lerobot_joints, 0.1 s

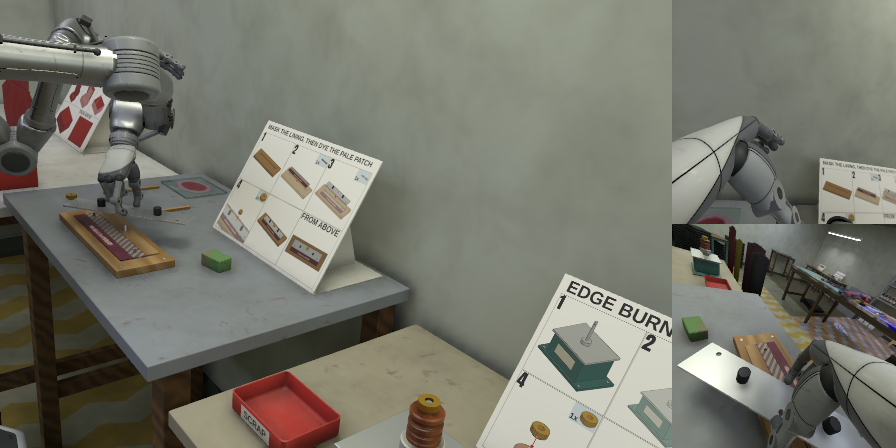R joints 86 26 -98 82 -82 101 27, 514 -86 71, 17 -11 -98, -67 -74 -3, 30, tips 14 16 125, 17 77 124, 7 49 67, -11 47 60. L joints 33 16 -11 133 19 -84 71, 639 112 346, 41 -73 -55, -91 -31 -26, 104, tips 9 10 133, 25 -112 135, 7 -113 135, -11 -113 131. Torso joints 771. Camera 199 -1450 558, 51 79 -34, 86 -51 9
{"right_j1.pos": 86.2, "right_j2.pos": 26.1, "right_j3.pos": -98.0, "right_j4.pos": 82.1, "right_j5.pos": -82.2, "right_j6.pos": 100.9, "right_j7.pos": 27.3, "right_grip.pos": 29, "right_thumb_x.pos": 13.8, "right_thumb_y.pos": 16.4, "right_thumb_z.pos": 125.3, "right_index_x.pos": 16.9, "right_index_y.pos": 77.1, "right_index_z.pos": 123.9, "right_middle_x.pos": 6.8, "right_middle_y.pos": 48.5, "right_middle_z.pos": 67.5, "right_ring_x.pos": -10.8, "right_ring_y.pos": 46.5, "right_ring_z.pos": 59.8, "left_j1.pos": 33.2, "left_j2.pos": 16.2, "left_j3.pos": -10.5, "left_j4.pos": 133.2, "left_j5.pos": 18.9, "left_j6.pos": -84.0, "left_j7.pos": 71.4, "left_grip.pos": 100, "left_thumb_x.pos": 8.8, "left_thumb_y.pos": 9.9, "left_thumb_z.pos": 133.1, "left_index_x.pos": 24.9, "left_index_y.pos": -112.5, "left_index_z.pos": 134.8, "left_middle_x.pos": 6.5, "left_middle_y.pos": -112.5, "left_middle_z.pos": 135.3, "left_ring_x.pos": -11.3, "left_ring_y.pos": -113.2, "left_ring_z.pos": 131.3, "t1.pos": 771.0}

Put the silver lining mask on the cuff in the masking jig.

{"right_j1.pos": 84.4, "right_j2.pos": 27.5, "right_j3.pos": -96.8, "right_j4.pos": 81.4, "right_j5.pos": -78.6, "right_j6.pos": 100.1, "right_j7.pos": 34.6, "right_grip.pos": 15, "right_thumb_x.pos": 15.8, "right_thumb_y.pos": 44.4, "right_thumb_z.pos": 118.3, "right_index_x.pos": 21.4, "right_index_y.pos": 52.6, "right_index_z.pos": 112.9, "right_middle_x.pos": 6.8, "right_middle_y.pos": 48.5, "right_middle_z.pos": 67.4, "right_ring_x.pos": -10.7, "right_ring_y.pos": 45.7, "right_ring_z.pos": 60.5, "left_j1.pos": 33.2, "left_j2.pos": 16.2, "left_j3.pos": -10.6, "left_j4.pos": 133.2, "left_j5.pos": 18.9, "left_j6.pos": -84.0, "left_j7.pos": 71.4, "left_grip.pos": 100, "left_thumb_x.pos": 8.8, "left_thumb_y.pos": 9.9, "left_thumb_z.pos": 133.1, "left_index_x.pos": 24.9, "left_index_y.pos": -112.5, "left_index_z.pos": 134.8, "left_middle_x.pos": 6.5, "left_middle_y.pos": -112.5, "left_middle_z.pos": 135.3, "left_ring_x.pos": -11.3, "left_ring_y.pos": -113.2, "left_ring_z.pos": 131.3, "t1.pos": 771.1}
